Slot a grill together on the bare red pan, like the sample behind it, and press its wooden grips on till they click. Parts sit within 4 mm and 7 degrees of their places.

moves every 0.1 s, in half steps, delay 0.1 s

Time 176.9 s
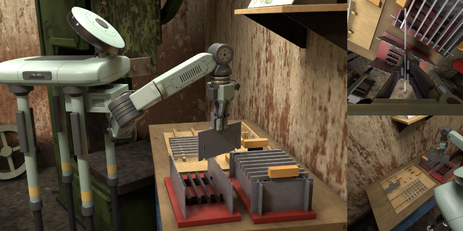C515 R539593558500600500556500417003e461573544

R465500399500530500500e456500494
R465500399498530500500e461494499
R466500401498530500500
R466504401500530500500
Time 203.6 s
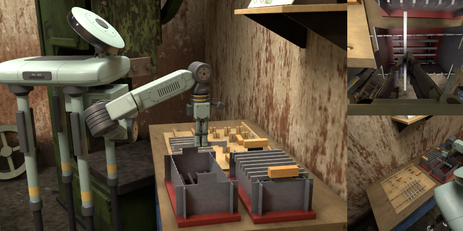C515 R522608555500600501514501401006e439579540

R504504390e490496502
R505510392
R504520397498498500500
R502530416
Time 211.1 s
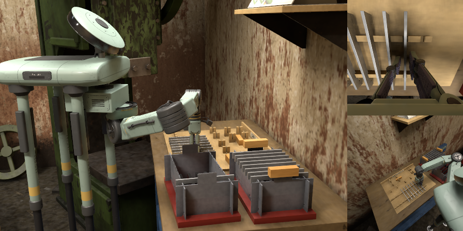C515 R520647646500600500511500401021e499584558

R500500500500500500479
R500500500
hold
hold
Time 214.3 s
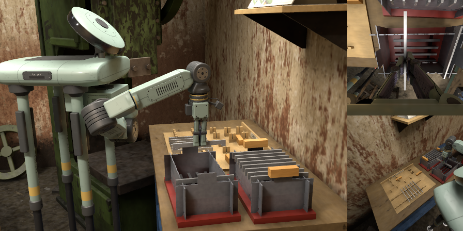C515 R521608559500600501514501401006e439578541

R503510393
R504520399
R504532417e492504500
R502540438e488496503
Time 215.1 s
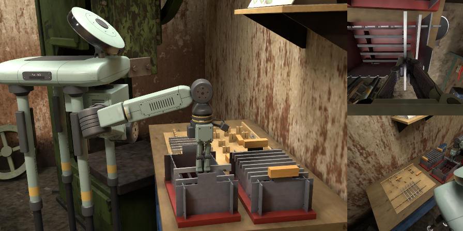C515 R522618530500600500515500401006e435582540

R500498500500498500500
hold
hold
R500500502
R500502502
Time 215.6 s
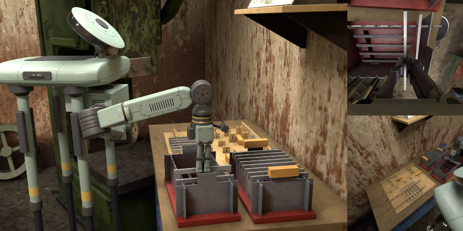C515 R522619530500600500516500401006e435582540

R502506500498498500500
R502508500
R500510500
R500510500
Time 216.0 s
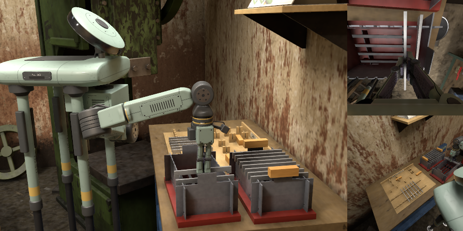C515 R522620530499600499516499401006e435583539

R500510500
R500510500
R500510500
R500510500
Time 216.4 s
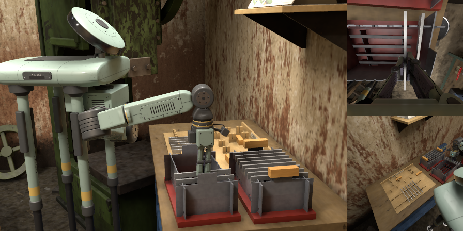C515 R522622530500600499516499401006e435584539

R500510500
R500508500
hold
hold
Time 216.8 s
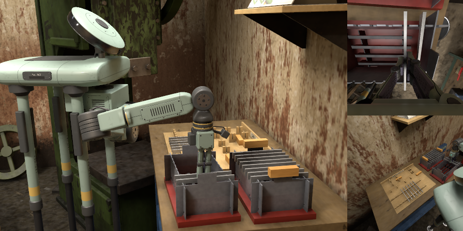C515 R522624530500600499516499401006e435585539

hold
R500502498500498502510
R500502498500498502509
hold
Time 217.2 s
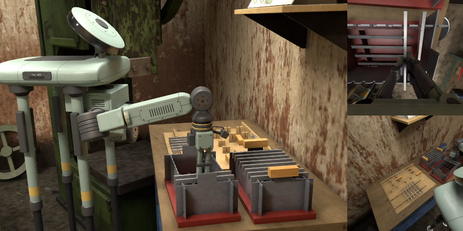C515 R522624530500600500516500401011e434585539

hold
R500496502
R500482502
R500464502
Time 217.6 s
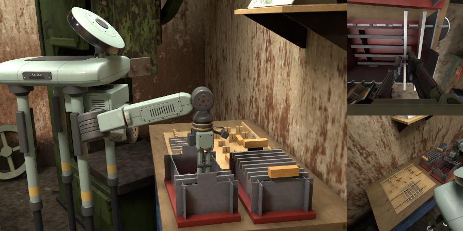C515 R522623530499600500517500401015e435584539

R503438516
R505422534500502500506
R512438565
R516468591e519484504
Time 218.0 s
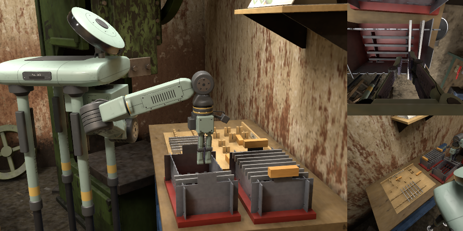C515 R523610535500600499516500401017e437578541

R519496604500500500500e522496499
R520512608500502500500
R519522604
R519524604e536504498
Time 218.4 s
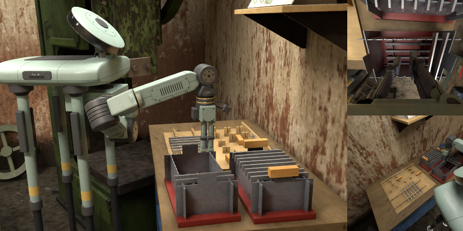C515 R527610557500600499515499401021e441575542

R518526607502502500500e541504499
R514526608
R510524606
R505526605
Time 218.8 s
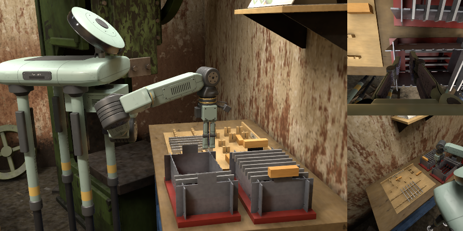C515 R530615580500600499514499401021e449574543

R501526604502502500500e558512501
R495526608e564516502
R492526608e569520505
R487526605502502500500e570516511
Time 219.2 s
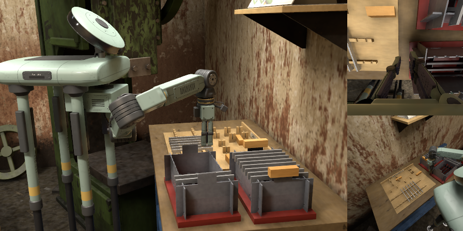C515 R530620603500600499513499401021e461574544

R482524602e567508518
R478524603e577512522
R477526606502502500500e579506532
R476528604e584510538
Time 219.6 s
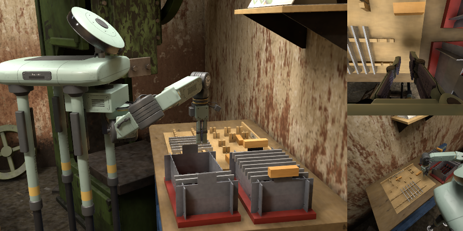C515 R525626625500600499512499401021e477576548

R477530599e586512544
R477536599e594522553
R480542586502502500500e583528551
R483544571e566522547
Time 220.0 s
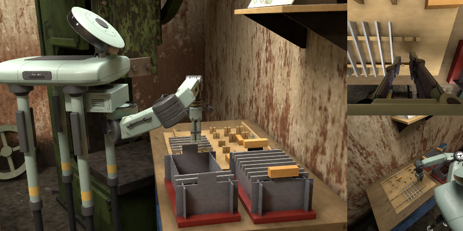C515 R520634648500600499511499401021e500580561

R488540546
R496530519
R499516504
hold
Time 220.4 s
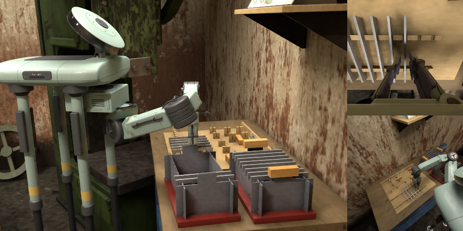C515 R519641655500600500511500401021e505582565

hold
R500500500
R500502500
R500516500
R500528500
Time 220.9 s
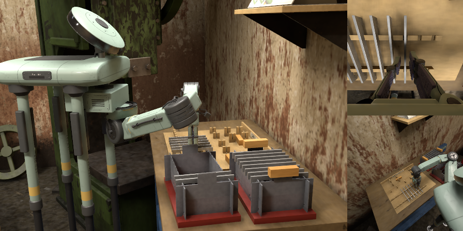C515 R518641655500600500511500401021e505582565

R500532500
R500526500
R500516500
hold
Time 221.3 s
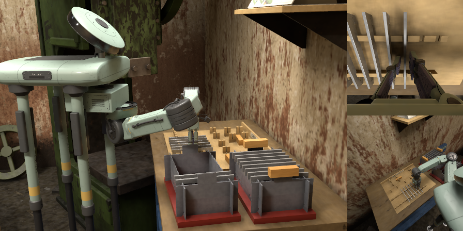C515 R518647655500600500511500401021e507584565

hold
R500498500500500500479
hold
R500500500
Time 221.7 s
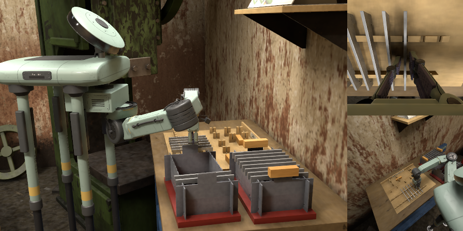C515 R519647655500600500511500401019e506584565

hold
hold
hold
hold
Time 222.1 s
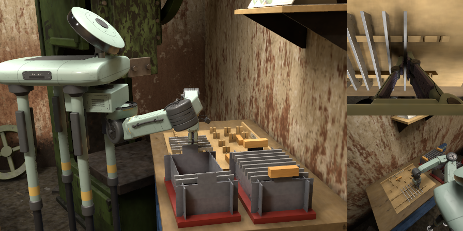C515 R519647655500600500511500401006e506584565

hold
hold
hold
R500482500
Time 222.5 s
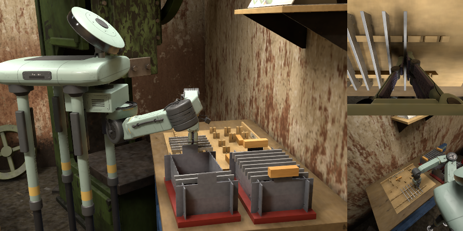C515 R519647655500600500511500401006e506584565

R500458498
R501426494
R501402487
R501392477
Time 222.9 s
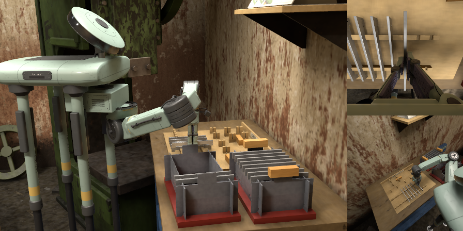C515 R519633653501600500511500401006e503579564

R500396463e468478485
R502406444e463492471
R502420426
R501440405498498502500
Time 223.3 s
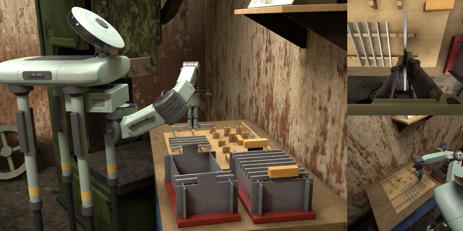C515 R519613642501600501511501401006e494576558

R501464395e426516445
R502484389e407510443
R501496387e394502448
R503498387498498498500e390496459
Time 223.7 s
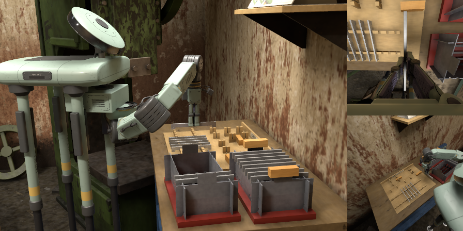C515 R519608619500600501512501401006e476579546

R503498385e392498467
R503498385e397496478
R501500387e401490487
R501500387500498500500e416496492
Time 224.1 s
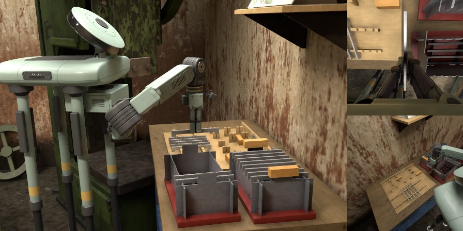C515 R519608598500600500513500401006e459579542

R503498385e428496498
R503498385e439496501
R503498385e454506498
R503500385e461502501
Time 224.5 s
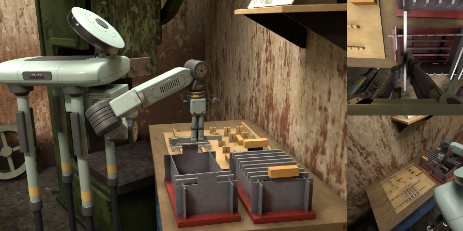C515 R520608574500600501514501401006e443578541

R503504387498498500500e466494505
R502510391e478504501
R502518399e486520493
R504532415498500498500e488516494
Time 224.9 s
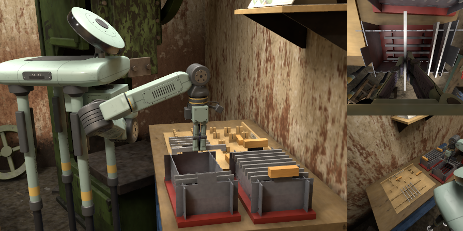C515 R520610548500600501515501401006e436580540

R504542434e484500502
R502540463e486498503
R501532485e492504500
R502520498
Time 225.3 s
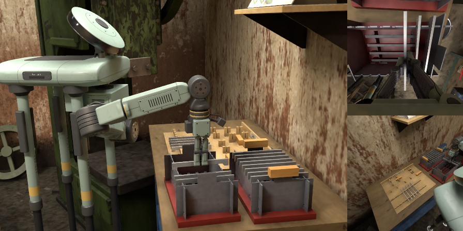C515 R520617538500600500515500401006e433581540

hold
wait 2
R500500500
R502504500
R502508500
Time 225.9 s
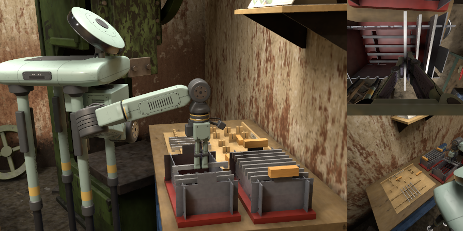C515 R520619538501600500515500401006e433582540

R500510500
R500510500
R500510500
R500510500
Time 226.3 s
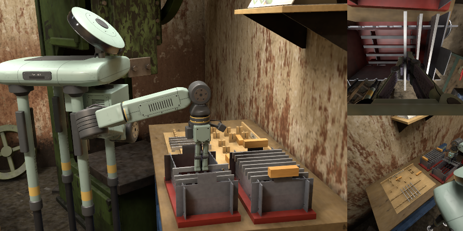C515 R520621538501600500515500401006e433583540

R500510500
R498510500
R500512500
R500510500
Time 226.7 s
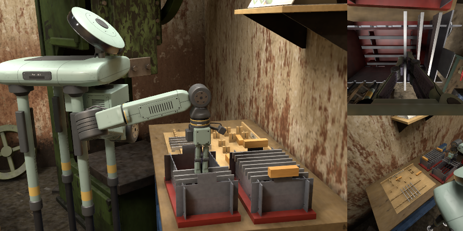C515 R520623538501600500515500401006e432584539

hold
hold
R500500500
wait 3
R502500500500500500510
R502500500500500500509
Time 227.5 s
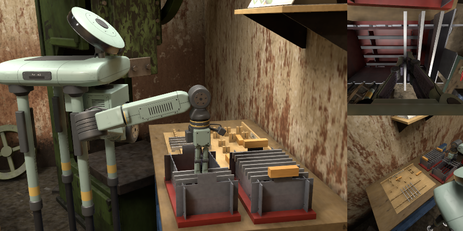C515 R520624538501600500515500401006e432584539

hold
hold
R498494500
R498480500
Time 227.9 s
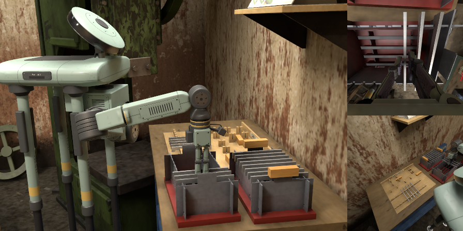C515 R521624538501600500515500401015e432584539

R501456504
R504428518
R509418539500500500506
R514434571e530474508
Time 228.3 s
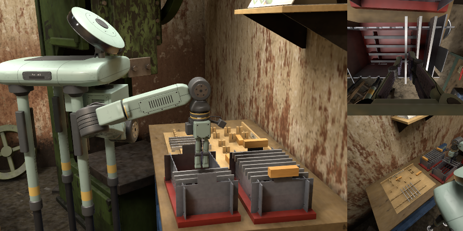C515 R521615539501600500515500401015e434580541

R519464592e541494499
R521496602500502502500e538498498
R522518606
R522528608
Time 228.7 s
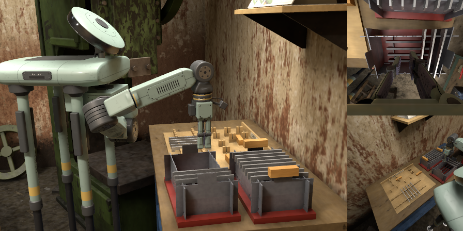C515 R524606557500600500514500401021e441576542

R521532602
R521534604
R517534603502502500500
R511534604e560510503
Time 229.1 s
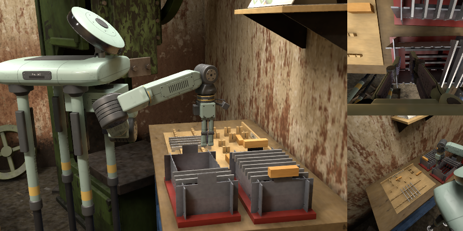C515 R529613579500600499514499401021e449573543

R507534605e566518502
R503534606e566506510
R497534605e570512511
R491532605502502500500e572516512
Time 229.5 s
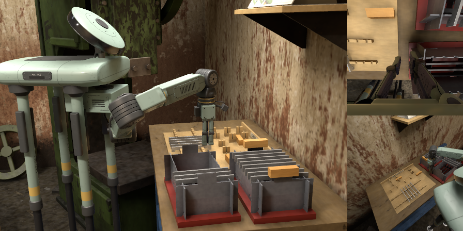C515 R531620602500600499513499401021e462574545

R486534604e574514518
R482532600e579518523
R478532601e585522530
R476532602500502500500e591522539
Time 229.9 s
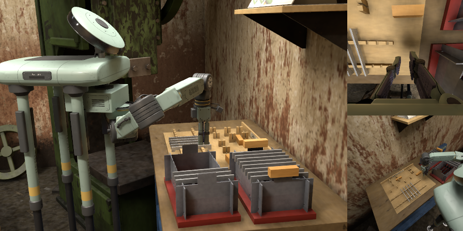C515 R527628627500600500512500401021e484578550

R474534604e587508550
R474534602e591518558
R475532598e586518563
R477530589e567502563
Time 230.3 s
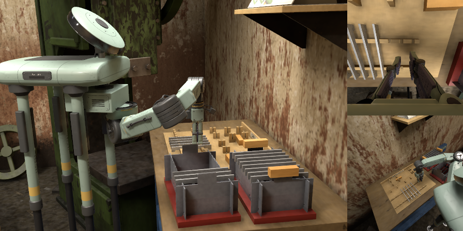C515 R522634646500600499511499401021e499580560

R480526576502502500500e554500560
R486520554e547520543
R494514530e534532523
R498506511e516522507
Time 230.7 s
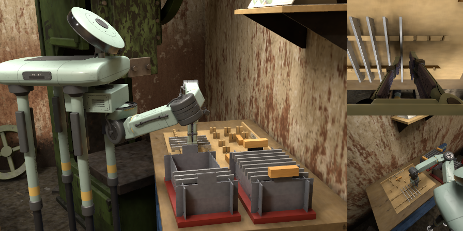C515 R518640662500600499510499401021e512582572

hold
hold
hold
R500514500
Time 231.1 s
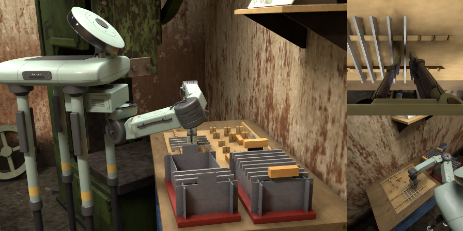C515 R518641664500600500510500401021e514585573

R498528500
R498534500
R500528500
R500516500
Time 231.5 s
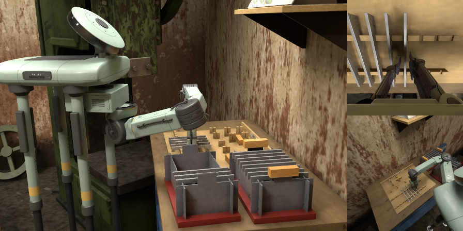C515 R517645664500600500510500401021e514586573

hold
hold
R500498500500498500479
hold
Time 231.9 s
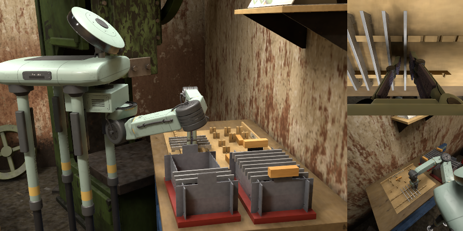C515 R517647664500600500510500401021e515587573

R500500500
hold
hold
hold
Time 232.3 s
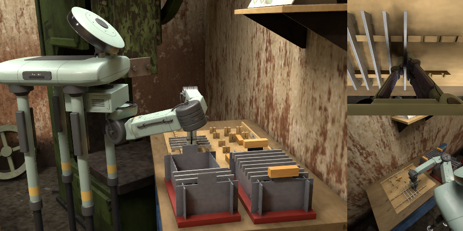C515 R517647664500600500511500401006e515587573

hold
hold
hold
hold
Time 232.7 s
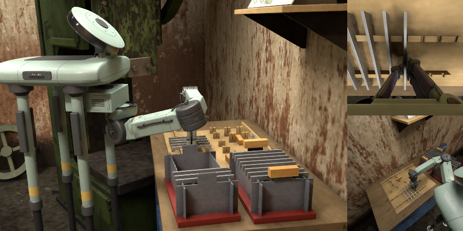C515 R517647664500600500511500401006e515587573

R500484500
R500462498
R501432496
R502408489
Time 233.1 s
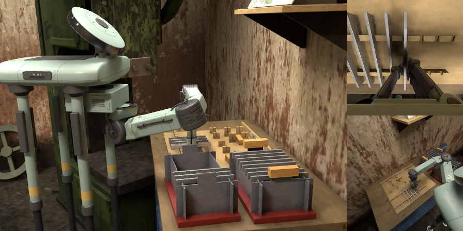C515 R517644663500600500511500401006e514586573

R500398482e477468491
R500398471e474472485
R502406454e468480474
R502416438
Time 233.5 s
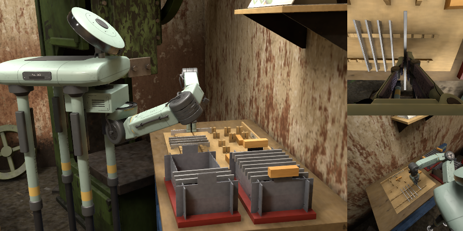C515 R517623660500600500511500401006e509579571

R501434420
R502454407
R502474397e423508431
R503490393498498500500e402498430
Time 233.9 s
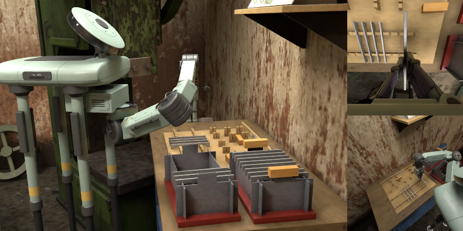C515 R518608641500600501511500401006e495579557

R503498393498498500500e396496437
R502500391e393500444
R500500391e391498455
R500500391e396500464
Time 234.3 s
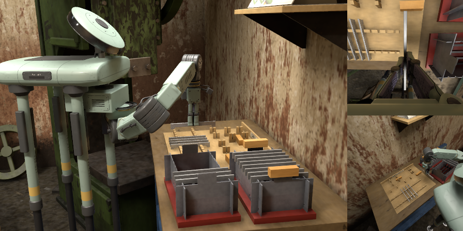C515 R518607618500600500512500401006e472579545

R501498393500498500500e400496475
R503498395e402490485
R503500393e416496490
R503500393e425496496
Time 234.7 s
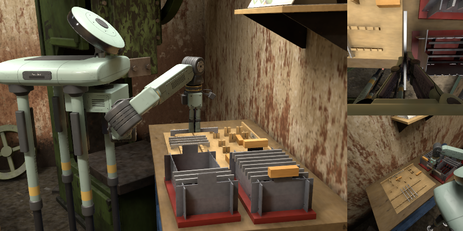C515 R518607598500600501513501401006e456579541

R502500391498498498500e434498498
R502498391e439492503
R502502391e450492505
R503506395498500500500e463504500
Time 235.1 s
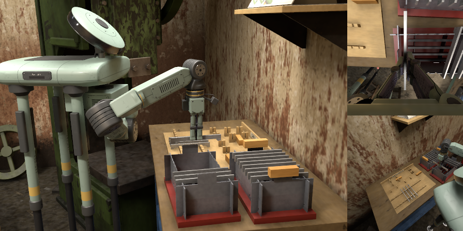C515 R519607575500600501514501401006e441578541

R502512401e479514497
R502520409e476500503
R502532426e478498503
R502540444e485510497
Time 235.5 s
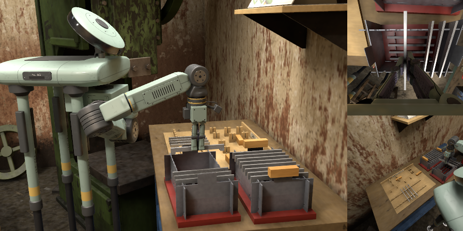C515 R519610554500600501515501401006e435579541

R503540469
R503530487
R502516498500498500500
hold
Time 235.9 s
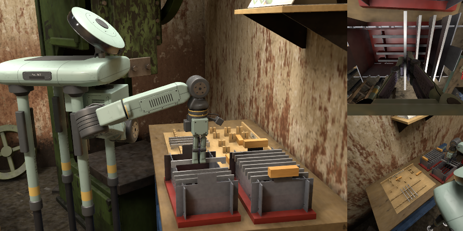C515 R519618546500600500515500401006e433582540

hold
hold
hold
R498504500
R498508500
